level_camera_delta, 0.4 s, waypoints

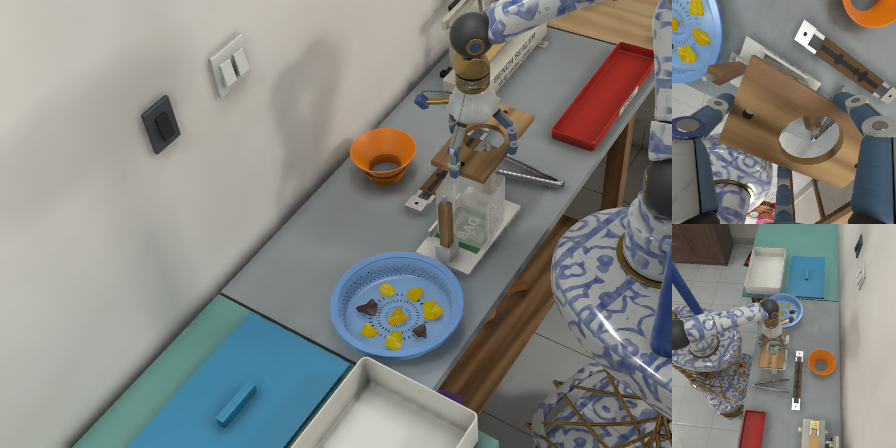R 116 1126 1247, 0 100 0, 58 0 81, 121, tips 0 -67 148, 60 34 147, -60 34 147. Base. Camera 1330, -9 72 69, 99 12 0

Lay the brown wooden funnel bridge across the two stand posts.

R488502484500500500485t500514501i472490501m528489501 B500500500
